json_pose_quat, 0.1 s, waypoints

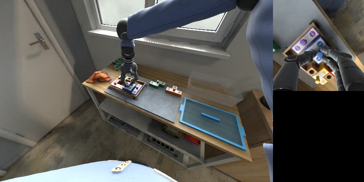R 630 201 92, 0 3 -100, -51 86 2, 8, tips 0 -15 176, 15 14 178, -15 15 178. Camera 135 19 546, 68 17 -71, 25 -97 0
{"arm": {"position": [0.630, 0.201, 0.092], "rotation": [0.001, -0.263, 0.965, 0.013], "gripper": 0.008, "thumb": [0.000, -0.015, 0.176], "index": [0.015, 0.014, 0.178], "middle": [-0.015, 0.015, 0.178]}}

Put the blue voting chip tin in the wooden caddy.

{"arm": {"position": [0.628, 0.200, 0.084], "rotation": [-0.003, -0.267, 0.964, 0.008], "gripper": 0.000, "thumb": [0.000, -0.005, 0.172], "index": [0.015, 0.006, 0.175], "middle": [-0.015, 0.006, 0.175]}}
